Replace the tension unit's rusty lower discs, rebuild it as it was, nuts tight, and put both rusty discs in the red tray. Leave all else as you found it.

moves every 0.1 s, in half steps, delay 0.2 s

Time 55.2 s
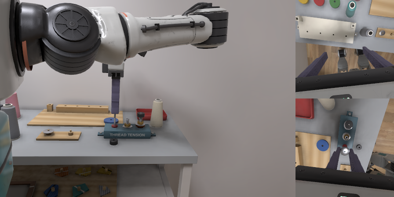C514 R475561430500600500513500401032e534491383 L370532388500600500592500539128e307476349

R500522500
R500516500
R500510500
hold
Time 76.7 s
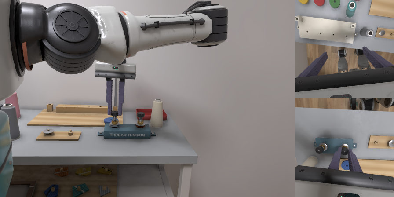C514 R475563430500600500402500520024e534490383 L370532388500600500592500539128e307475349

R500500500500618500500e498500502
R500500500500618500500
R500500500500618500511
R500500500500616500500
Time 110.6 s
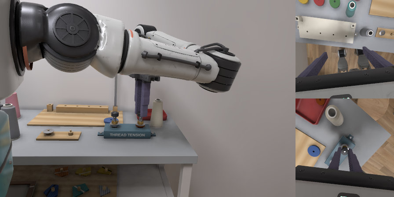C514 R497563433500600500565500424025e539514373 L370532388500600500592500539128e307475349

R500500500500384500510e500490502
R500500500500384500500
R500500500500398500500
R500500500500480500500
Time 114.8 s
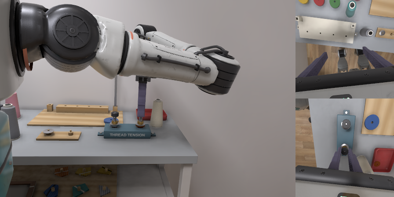C514 R497563433500600500474500597024e539515373 L370532388500600500592500539128e307476349

R500500500498382500500
R500500500500382500500
R500500500500382500500
R500500500500382500500
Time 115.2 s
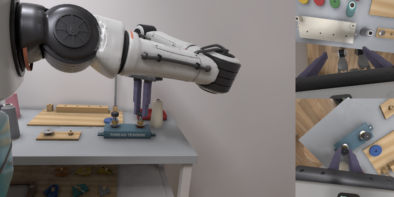C514 R497563433500600500408500540024e539515373 L370532388500600500592500539128e307476349

R500500500500382500500
R500500500500382500500e500488502
R500500500500382500500
R500500500500384500500
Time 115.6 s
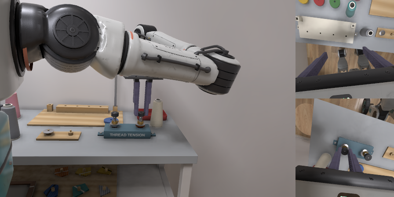C514 R497563433500600500412500453024e539514373 L370532388500600500592500539128e307476349

R500500500498384500500
R500500500500382500500
R500500500500382500500
R500500500500382500500
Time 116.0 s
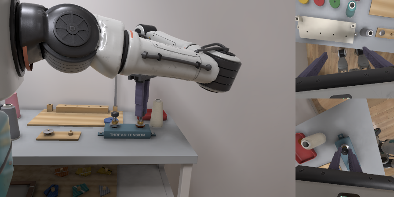C514 R497563433500600500481500402024e540514373 L370532388500600500592500539128e307476349

R500500500500382500500
R500500500500382500500
R500500500500382500500
R500500500500382500500
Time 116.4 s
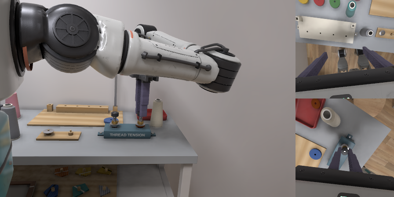C514 R497562433500600500556500417024e539514373 L370532388500600500592500539128e307476349

R500500500500382500511e502492498
R500500500500382500500
R500500500500398500500
R500500500500478500500
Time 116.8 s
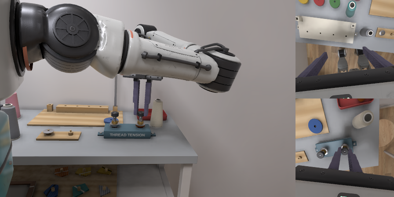C514 R497562433500600500600500493024e540513373 L370532388500600500592500539128e307475349

R500500500500564500500
R500500500500602500500
R500500500500608500500
R500500500500608500500
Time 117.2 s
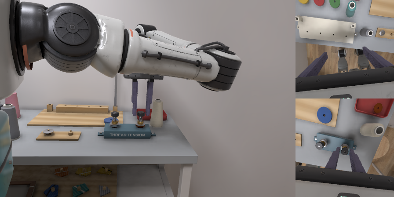C514 R497562433500600500600500501035e540513373 L370533388500600500592500539128e307475349

R500500500500608500500
R500500500500608500500
R500500500500608500500e502496498
R500500500500608500500
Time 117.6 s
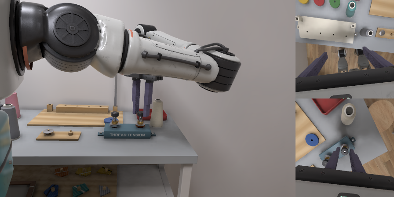C514 R497562433500600500569500427035e539514373 L370532388500600500592500539128e307475349

R500500500500608500500
R500500500500608500500
R500500500500608500500
R500500500500608500500
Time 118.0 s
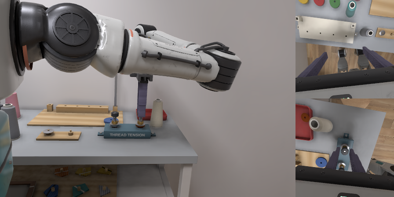C514 R497562433500600500493500400035e539514373 L370532388500600500592500539128e307475349

R500500500500608500500
R500500500500608500500
R500500500500608500500e502496498
R500500500500608500500
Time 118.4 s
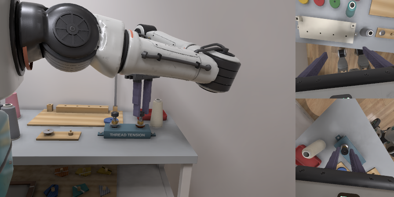C514 R497562433500600500422500437035e539514373 L370532388500600500592500539128e307475349

R500500500500606500500
R500500500500608500500
R500500500500608498478
R500500500500608498500
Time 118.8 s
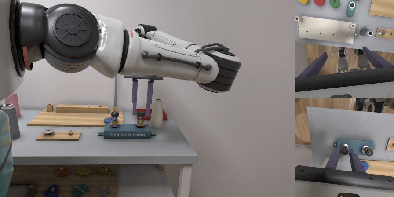C514 R498562433499600500401499514035e539514373 L370532388500600500592500539128e307476349

R500498500500592500500
R500500500500516500500
R500500500500436500500
R500500500500398500500
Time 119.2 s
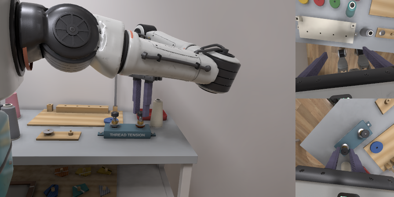C514 R497562433500600500432500573029e539515373 L370532388500600500592500539128e307476349

R500500500500392500500
R500498500500392500500
R500498500500392500500e502494498
R500498500500392500500
